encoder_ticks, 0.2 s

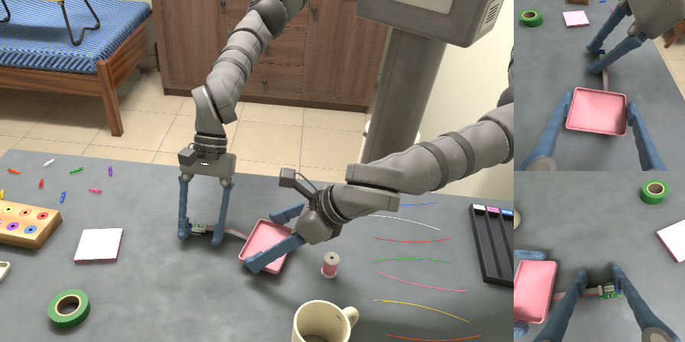R joints 65 3 -64 36 74 -59 12, 790 -26 23, 45 28 -85, 53 -85 0, 51. L joints 62 21 -67 50 114 -66 141, 721 85 34, 22 -60 -77, -94 -34 0, 109. Camera 1134 410 629, -59 -51 -63, -67 74 3
2786,2083,1318,2456,2890,1372,2189,51,2759,2292,1282,2614,3346,1297,3648,109

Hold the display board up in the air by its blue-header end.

2748,2173,1293,2652,2834,1313,2377,51,2762,2292,1282,2616,3348,1292,3652,99
